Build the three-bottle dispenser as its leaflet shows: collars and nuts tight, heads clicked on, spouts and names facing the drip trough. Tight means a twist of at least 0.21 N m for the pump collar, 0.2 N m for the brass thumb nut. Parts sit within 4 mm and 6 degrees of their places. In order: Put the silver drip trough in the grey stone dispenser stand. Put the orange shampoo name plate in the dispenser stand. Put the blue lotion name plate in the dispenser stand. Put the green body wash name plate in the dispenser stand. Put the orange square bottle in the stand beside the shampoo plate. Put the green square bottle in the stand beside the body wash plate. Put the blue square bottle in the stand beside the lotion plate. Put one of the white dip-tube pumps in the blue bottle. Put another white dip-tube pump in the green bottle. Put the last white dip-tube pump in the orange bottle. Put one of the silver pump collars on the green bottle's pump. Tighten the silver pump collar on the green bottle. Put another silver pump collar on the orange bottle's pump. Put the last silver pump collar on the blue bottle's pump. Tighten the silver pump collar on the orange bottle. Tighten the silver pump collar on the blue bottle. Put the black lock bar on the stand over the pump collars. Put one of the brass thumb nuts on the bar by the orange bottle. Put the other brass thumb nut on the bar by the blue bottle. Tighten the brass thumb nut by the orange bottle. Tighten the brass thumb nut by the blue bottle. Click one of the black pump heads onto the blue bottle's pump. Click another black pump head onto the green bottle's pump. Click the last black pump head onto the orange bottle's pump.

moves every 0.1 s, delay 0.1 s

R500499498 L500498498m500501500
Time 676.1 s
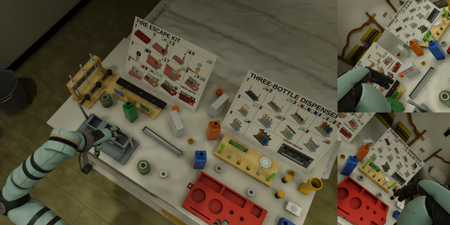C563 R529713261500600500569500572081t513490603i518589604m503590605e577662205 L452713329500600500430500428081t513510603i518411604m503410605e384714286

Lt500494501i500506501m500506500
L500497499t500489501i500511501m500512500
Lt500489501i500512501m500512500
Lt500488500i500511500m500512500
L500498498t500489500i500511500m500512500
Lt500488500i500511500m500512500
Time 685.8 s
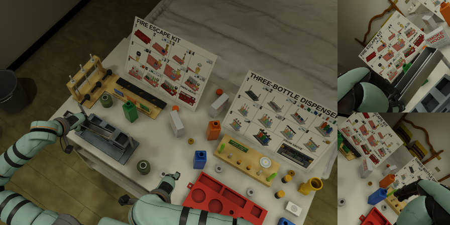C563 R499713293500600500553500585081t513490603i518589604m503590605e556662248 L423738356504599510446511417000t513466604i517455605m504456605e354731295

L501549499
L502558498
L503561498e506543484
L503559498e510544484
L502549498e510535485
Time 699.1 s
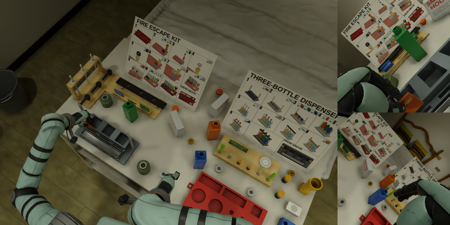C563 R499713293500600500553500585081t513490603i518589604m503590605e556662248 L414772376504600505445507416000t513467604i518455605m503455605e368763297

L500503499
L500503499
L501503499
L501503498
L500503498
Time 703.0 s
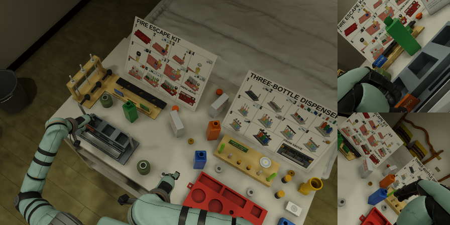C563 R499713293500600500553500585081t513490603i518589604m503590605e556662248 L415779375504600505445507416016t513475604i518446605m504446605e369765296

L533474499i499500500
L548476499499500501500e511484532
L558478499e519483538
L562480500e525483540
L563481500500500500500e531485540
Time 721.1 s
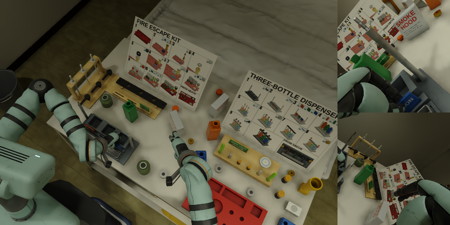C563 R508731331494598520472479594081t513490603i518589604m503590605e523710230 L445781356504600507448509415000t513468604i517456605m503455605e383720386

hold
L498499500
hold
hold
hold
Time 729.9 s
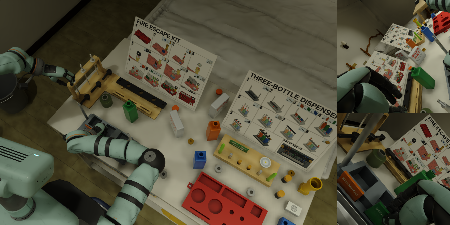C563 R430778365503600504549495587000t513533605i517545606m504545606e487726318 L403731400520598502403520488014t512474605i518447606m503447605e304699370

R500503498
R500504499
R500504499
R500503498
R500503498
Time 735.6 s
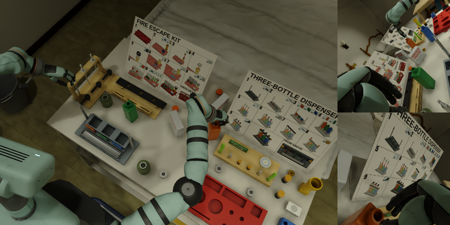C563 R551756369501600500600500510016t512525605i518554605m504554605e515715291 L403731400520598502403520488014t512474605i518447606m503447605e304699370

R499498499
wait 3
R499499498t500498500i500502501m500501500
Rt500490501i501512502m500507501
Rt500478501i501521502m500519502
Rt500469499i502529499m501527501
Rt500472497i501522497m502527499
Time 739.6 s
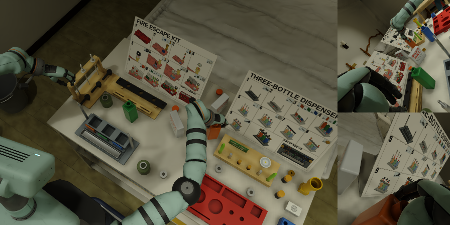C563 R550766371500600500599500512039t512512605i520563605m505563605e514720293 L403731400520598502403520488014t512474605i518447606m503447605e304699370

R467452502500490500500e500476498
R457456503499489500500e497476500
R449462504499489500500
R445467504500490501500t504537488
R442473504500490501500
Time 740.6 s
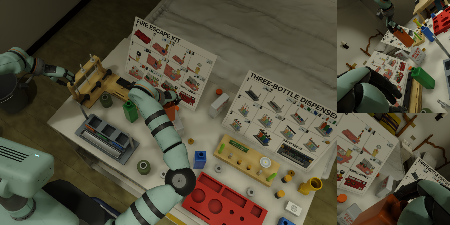C563 R498731376500600500588500547039t512512605i520563605m505563605e508698297 L403731400520598502403520488014t512474605i518447606m503447605e304699370

R437494504500491501500
R438496504500491500500
R438500504500491500500
R438503505500491501500e469502524
R438508504500491501500
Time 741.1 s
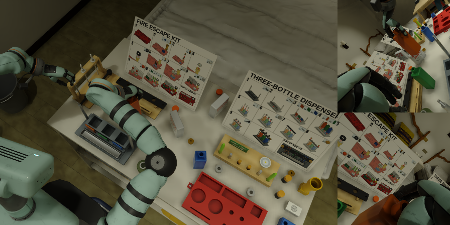C563 R460729380501600500578500562039t512512605i520563605m505563605e490691311 L403731400520598502403520488014t512474605i518447606m503447605e304699370

R440513504500490501500
R443518504500489501500
R446525503501489501500
R454534502501488500500e475531518
R464541502500488500500
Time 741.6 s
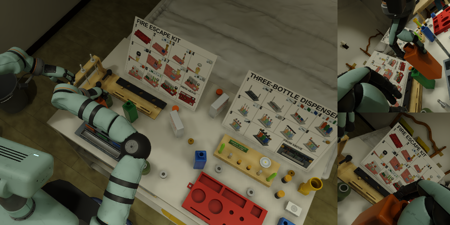C563 R430738383500600499566501575039t512512605i520563605m505563605e475696320 L403731400520598502403520488014t512474605i518447606m503447605e304699370

R478539501500491501500
R491530499501495501500
R498516498
R500504498
hold
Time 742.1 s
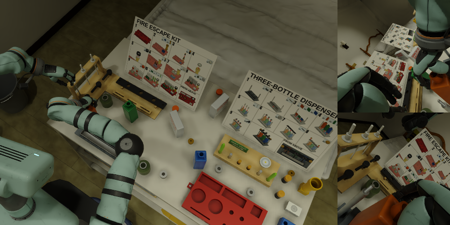C563 R419756384500600499555500583039t512512605i520563605m505563605e470709324 L403731400520598502403520488014t512474605i518447606m503447605e304699370

hold
hold
hold
hold
R502498498
hold
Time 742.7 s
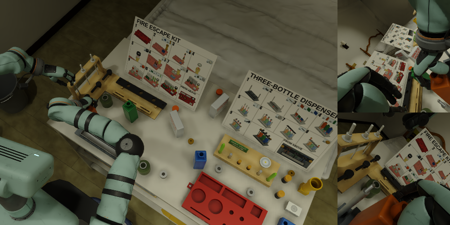C563 R419757384500600499555500583039t512512605i520563605m505563605e470709324 L403731400520598502403520488014t512474605i518447606m503447605e304699370

Rt505537488
hold
hold
R500499499500500499500
R500499500500500498500
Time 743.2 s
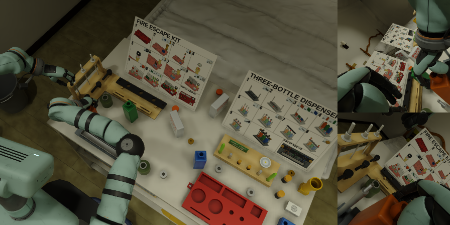C563 R419757384500600499555500583039t513512605i520563605m505563605e471709324 L403731400520598502403520488014t512474605i518447606m503447605e304699370

R500501500500500498500
R500503499
R501503498
R501503498
R501503498
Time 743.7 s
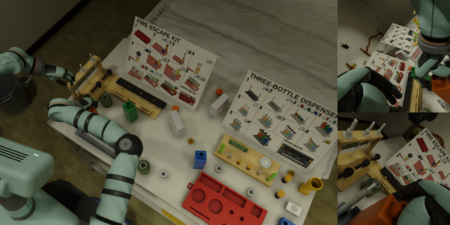C563 R420759384502600499555499583039t514512605i520563605m505563605e469711325 L403731400520598502403520488014t512474605i518447606m503447605e304699370

R500503498
R500503499
R500503499
R500504498
R500504498
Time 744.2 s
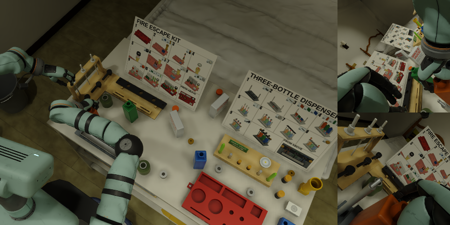C563 R419762384503600499555499583039t514512605i520563605m505563605e469712325 L403731400520598502403520488014t512474605i518447606m503447605e304699370

R500503499
R500503499
R500504498
R501504498
R501503498
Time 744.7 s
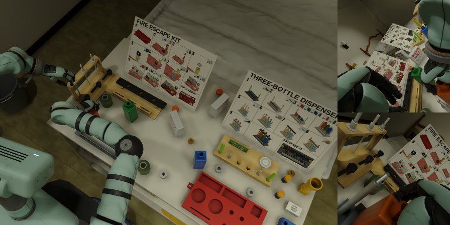C563 R420765384502600499555499583039t514512605i520563605m505563605e469714325 L403731400520598502403520488014t512474605i518447606m503447605e304699370

R500503498
R500503499t502537488
R500503499
R500502498
hold
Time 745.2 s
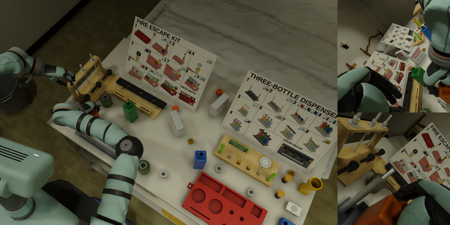C563 R419767384503600499555499583039t513512605i520563605m505563605e469715325 L403731400520598502403520488014t512474605i518447606m503447605e304699370

hold
Rt502529493i498485497m500487496 Lt500502500i500498500m500498500
R500498498t501510499i499495499m500495499 Lt500508500i500493500m500492500
Rt500499500i500501500m500501500 Lt500513500i500487500m500487500
R501496499t500499500i500501500 Lt501517500i500483500m500484500
R501486499t500499500i500502500m500502500 Lt501518500i500482500m500482500
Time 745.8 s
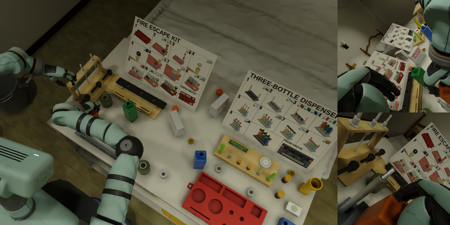C563 R420767384502600499555499583043t513509605i520564606m505564606e469715325 L403731400520598502403520488037t512485605i518436606m503436605e304699370

R501474498t500499500i500502500m500502500 Lt500518500i500483500m500483500
R506463495500498500500t500496500i500506500m500506500
R514458492500496500500t500492499i500510500m500510500 Li500494499
R531462486500493500500t500489500i500514500m500514500e535487486
R547470480500491500500i500511500m500511500e552496477 L503498498500499501500
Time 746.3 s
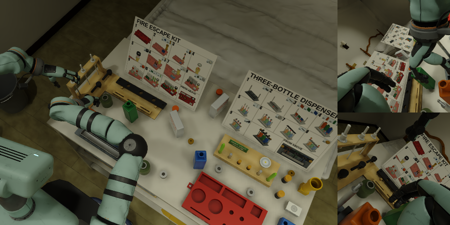C563 R424750382502600500551499586056t513504605i520572606m505572606e473706323 L403731400520598502403520488071t512503605i518419606m503419606e304699370

R557481476500491501500t500495500e557503470 L512497497500494502500
R561488474499492500500e556509464 L524496496499488503500
R562494473499493500500 L538502494499485505500
R561498473499494500500 L550510493499484505500
R561501474499494500500 L556515493499484504500
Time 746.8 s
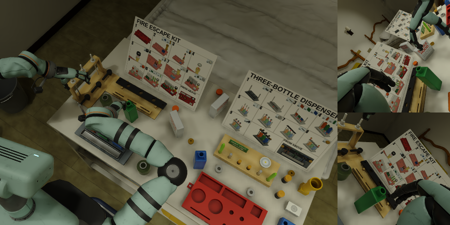C563 R456743369501600501537499593071t512497605i520581606m506581606e504708305 L415732399513599504405514470072t512503605i518419605m503419606e313700378

R562502474499494500500 L557518493499485503500
R561504473499494500500e530520445 L556521492499485503500
R560505473499494500500e524519445 L555524492499485504500
R560506474499494500500 L551527492499485504500
R560508474500494500500 L546530494498484503500
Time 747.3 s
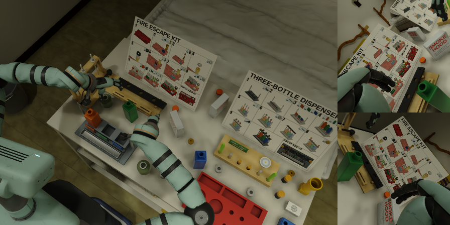C563 R493746353501600500524500597071t512497605i520581606m505581606e525719268 L449746395503600502419504441072t512503605i518418605m503419605e354705391

R559508474500494500500 L533527496498486502500
R558510474499493500500 L519524497499489502500
R557511476500492499500 L507514498500493501500
R553512477500492499500
R543512481499492500500 L498499500
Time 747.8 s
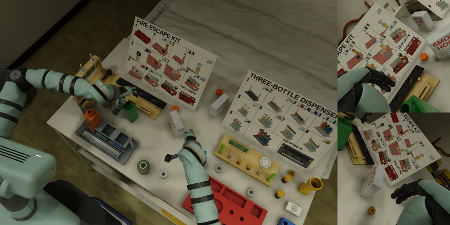C563 R523752341500600500512500599071t512497605i520581606m505581606e526720247 L459756394500600500430500428072t512503605i518418605m503419605e369709390

R530511487500492500500
R515507493500495499500
hold
hold
hold
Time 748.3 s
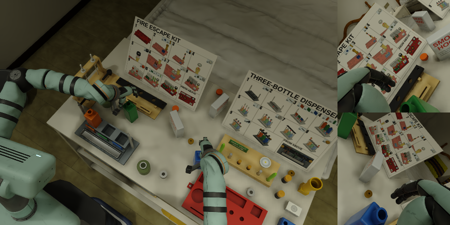C563 R534756336500600500503500600071t512497605i520581606m505581606e526722240 L459756394500600500430500428072t512503605i518418605m503419605e369709390

hold
hold
R498498500
R497498501
hold
hold
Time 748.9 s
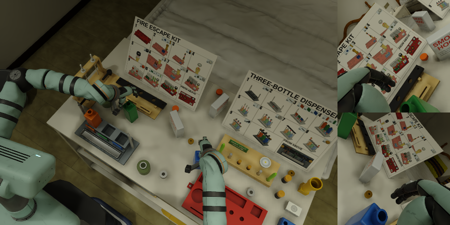C563 R534756336500600500503500600071t512497605i520581606m505581606e526722240 L459756394500600500430500428072t512503605i518418605m503419605e369709390

hold
hold
Lt500502500i501497500m501498500
Lt500505499i502495500m501495500
Lt500507499i502494500m502493500
Li501495500m501493500
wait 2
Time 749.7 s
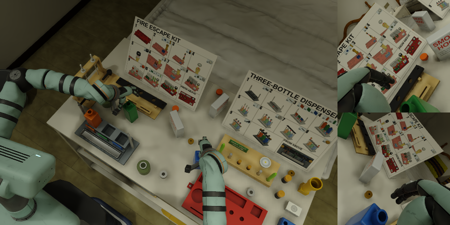C563 R534756336500600500503500600071t512497605i520581606m505581606e526722241 L459756394500600500430500428081t512510604i520412605m505411606e369709390

hold
hold
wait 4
L498506501500499500500t500491501i500509501m500505499
L497514501500498500500
L497519501500498500500i500508501m500504500
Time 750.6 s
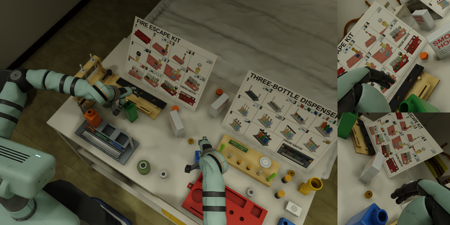C563 R534756336500600500503500600071t512497605i520581606m505581606e526722241 L459758394500600500431500428080t512506604i520416605m505413605e369709390

L497520501500498499500t500495500i500506500m500506500
L497519500t500495500i500506500m500506500
L498516500t500494500i500506500
R498498499 L499512500500500500500t500494500i501506500m500505500
L499508499t500494500i501506500m500505500
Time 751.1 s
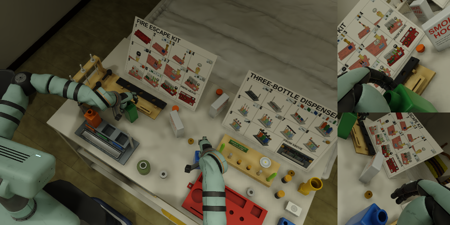C563 R534756336500600500503500600071t512497605i520581606m505581606e526722240 L459770395500600500433500426060t512496604i520427605m505421605e369716390

L499504499t500495500i500506500m501505500
Lt500495500i500506500m501505500
Lt500495500i500505500m500505500
Lt500496500i500505500m500505500
Lt500496500i500505500m500505500
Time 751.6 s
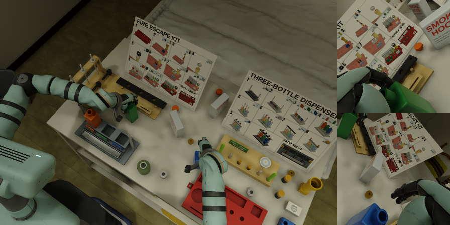C563 R534756336500600500503500600071t512497605i520581606m505581606e526722240 L459771395500600500433500426047t512490604i520434605m505428605e369717390

Lt500501500i500499500m500505500
Li500499500m500505500
Lm500505500
Lm500505500
Lt501494500i499503500m500502500
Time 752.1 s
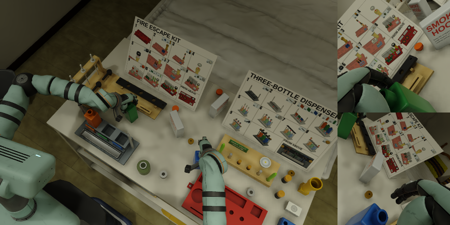C563 R534756336500600500503500600071t512497605i520581606m505581606e526722240 L459771395500600500433500426044t512491604i520434605m505435605e369717390

Lt502479497i499509499m500507498
Lt503467492i498515497m499513496
Lt503465489i499517496m499516494
Lt503465489i498519496m499518494
L498497500i499519495
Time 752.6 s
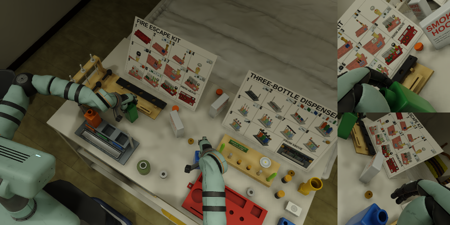C563 R534756336500600500503500600071t512497605i520581606m505581606e526722240 L459771395500600500433500426039t513487604i520436605m505435605e369717390

L498489499
L497479498500499500500m500518494
L491470493500498500500e496479499
L483466486500496500500
L474470476500495500500
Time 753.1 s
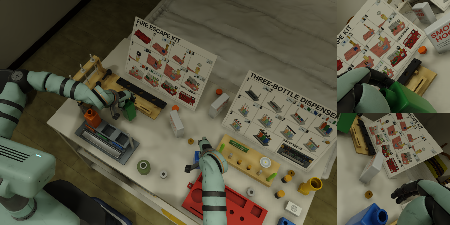C563 R534756336500600500503500600071t512497605i520581606m505581606e526722240 L456762393500600500434500425039t513487605i521436605m506436605e367712390

L466477469500495500500
L463487467499495500500
L464495468499494501500
L471503475500494501500
L480507483500495501500
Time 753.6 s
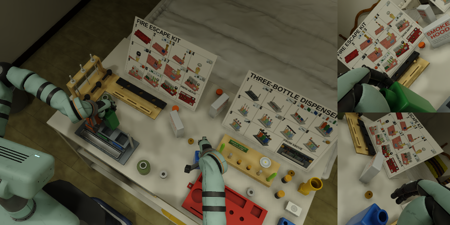C563 R533756336500600500503500600071t512497605i520581606m505581606e526722241 L437755375501600501443501418039t513487605i521436605m506436605e357699389

L489505491
hold
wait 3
L499499499
hold
L499499499
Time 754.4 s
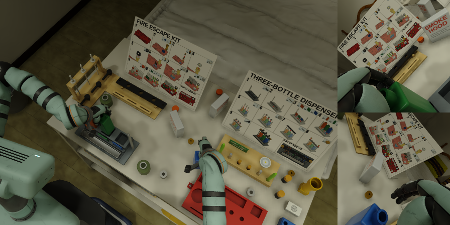C563 R534756336500600500503500600071t512497605i520581606m505581606e526722241 L435756373500600500445500416039t513488605i521436605m506436605e357699389

hold
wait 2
L498499500499498500500
L498501500498497500500
L499502500t502464488i498518496
L499503500
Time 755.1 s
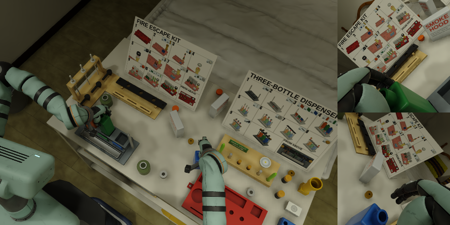C563 R534756336500600500503500600071t512497605i520581606m505581606e526722241 L435757373500600499447499415039t513487605i521436605m506436605e357699389

L498504500
L498504499
L499504499
L499504500
L499504500
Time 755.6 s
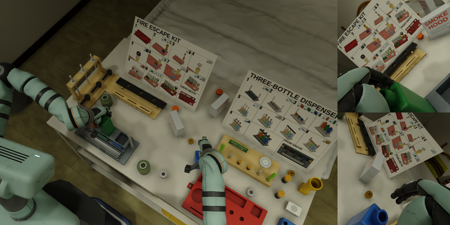C563 R534756336500600500503500600071t512497605i520581606m505581606e526722241 L435760373500600499447499415039t511487605i521437605m506436605e358701390

L499504499
L498504499
L498504499
L499504499t505465488
L499504499
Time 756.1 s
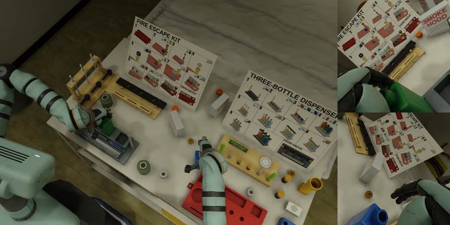C563 R534756336500600500503500600071t512497605i520581606m505581606e526722241 L435763373500600499447499415039t511487605i521437605m506436605e358703390

L499504499
L498504499
L498504500
L499504500
L499504499
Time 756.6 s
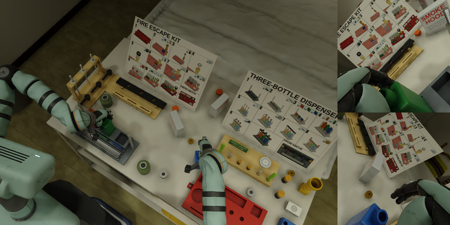C563 R534756336500600500503500600071t512497605i520581606m505581606e526722241 L435767373500600499447499415039t513487605i521436605m506436605e359705390

L499504499
hold
L499498500
hold
hold
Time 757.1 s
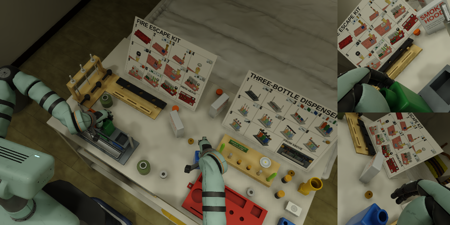C563 R534756336500600500503500600071t512497605i520581606m505581606e526722241 L435768373500600499447499415039t513487604i521436605m506436605e359706391

L498499499
hold
hold
R499506501t500502500i500499500m500498500 Lt502471492i498515497m499514496
R499514503t500505500i500496500m500496500 Lt501488498i499506499m500506499
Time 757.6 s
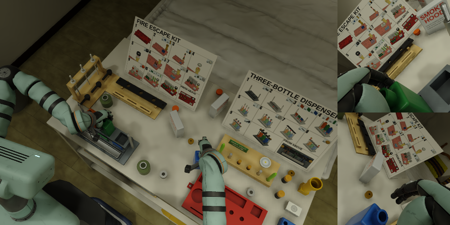C563 R534756336500600500503500600071t512497605i520581606m505581606e526722241 L435768373500600499447499415039t513487604i521436605m506436605e359706391

R499518503m500496500 Lt500501500i500499500m500499500
R499520502500499500500t500504500i500497500m500496500 L499497500t500501500
R499519501t500504500i500497500m500495500 L498488500t500501500i500498500m500498500
R499516500t500504500i500497500m500495500 L498478500t500501500i500498500m500498500
R499512499t500504500i500497500m500495500 L496472502500501500500t500504500i500495500m500495500
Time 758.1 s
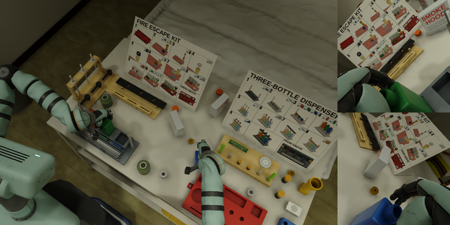C563 R534768338500600500502500600059t513503605i520576606m505575606e526727242 L435764374500600499447499415044t513490604i521434605m506434605e358705390

R499508499t500504500i500497500m500495500 L493470507500502500500t500509499i500490500m500490500
Rt500504500i500497500m500495500 L484472519500504500500t500508500
Rt500504500i500496500m500495500 L474475530500506500500t500504500m499495500
Rt500504500m500494500 L467478538500506500500
Rt500504500i500496500m500494500 L464480542500506500500t500499500i499500500
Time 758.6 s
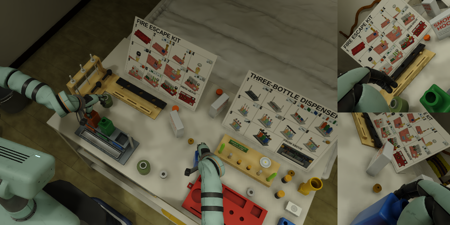C563 R534771337500600500502500600048t513509605i520571606m505567606e525730241 L426750384500600499441499419062t513498604i521424605m506424605e344698389

Rt500504500i500496500m500494500 L464483544501506500500
Rt500499500i500496500m500500499 L464486544501505501500
R499499499i500495500 L463489544501505501500
Ri500495500 L463493544501505500500
Ri500494500 L464498543501506500500
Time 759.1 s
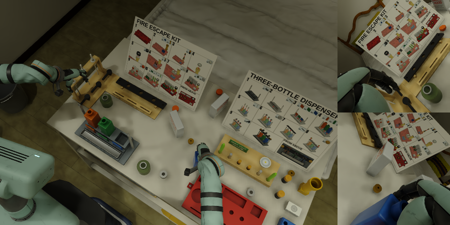C563 R534771337500600500502500600044t513509605i520565606m505565605e525730241 L407743409500600499433499426061t513498604i520424605m505424605e319699381

Rt500506500i500497500m500498500 L468504539501506500500
Rt501520497i499492498m500491498 L477511527501506500500
Rt503533492i498486496m500486496 L486515515501505501500
Rt503536490i498483495m499484495 L493510506
Rt503536489i498480495m499482494 L498502501
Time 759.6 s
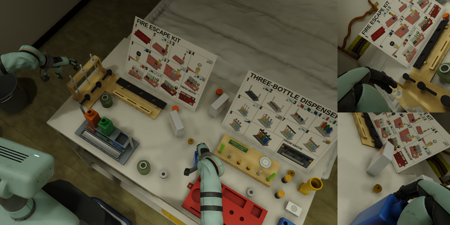C563 R534771338500600500502500600039t513512604i520563605m506564605e525730241 L394748425499600500426499433061t513498604i520424605m505424605e310702376

hold
hold
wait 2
R500498499
L501498498
hold
